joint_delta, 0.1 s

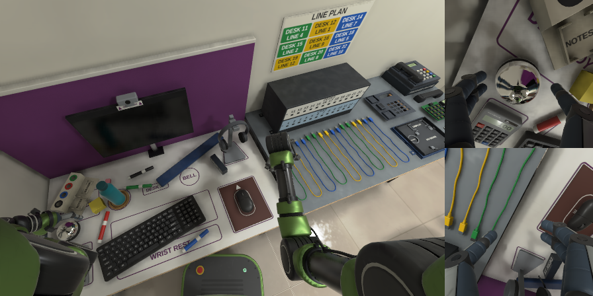R joints -4 5 98 -26 -72 -139, 552 -235 885, 0 -1 -100, -81 59 -1, 72, tips 0 -45 145, 12 44 147, -12 44 147. L joints 73 21 60 37 -97 66, 281 657 785, 0 0 -100, 77 -64 0, 107, tips 0 63 146, 12 -61 147, -12 -61 147. Torso joints 697. Base. Head 0 57. Camera 103 2 1689, 54 0 -84, 0 -100 0

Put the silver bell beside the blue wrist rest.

R500500500500500500501t500499500i500500500m500500500 L501510452498533476492t500496500i500505500m500505500 B500500500 E500500
